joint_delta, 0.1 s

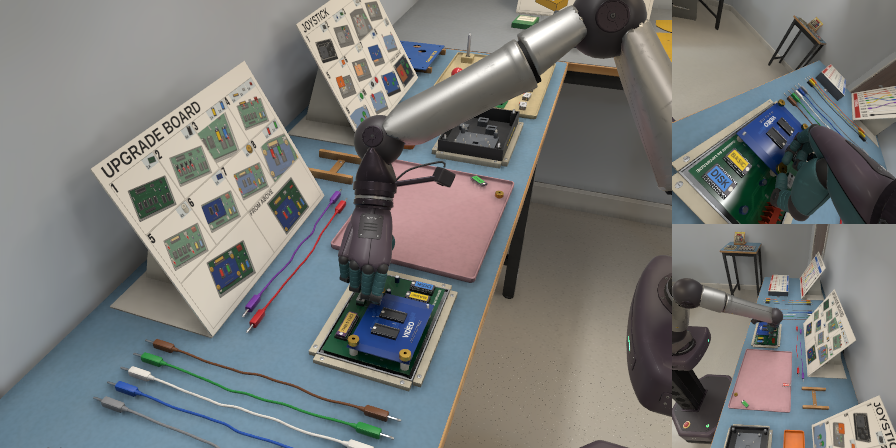R joints 21 42 39 87 14 60 -100, 524 147 32, 0 0 -100, -21 98 0, 6, tips 17 29 106, 18 58 109, 6 44 74, -10 40 66, -21 39 60. Torso joints 596. Base. Camera 276 859 693, 33 -75 -57, -92 -39 -3

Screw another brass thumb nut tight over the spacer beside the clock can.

R472550512423435625412494t501506498i501496497m500500497r500500498l500500498
